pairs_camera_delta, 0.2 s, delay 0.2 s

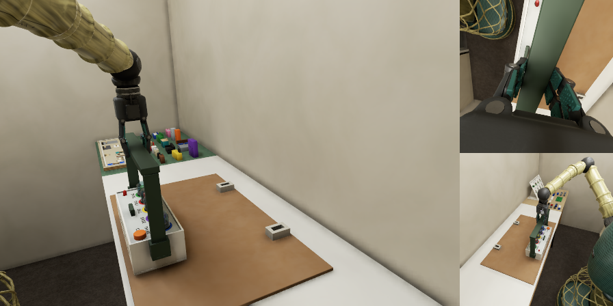R -269 -15 885, 5 95 30, 90 -17 39, 43. Base. Camera 538, -5 -95 -30

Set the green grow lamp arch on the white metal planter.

position x=-1 y=+5 z=+1 rotation rx=+0.0 ry=+0.1 rz=+0.0 grip=+21 | base forward=+0 left=+0 turn_left=+0.0
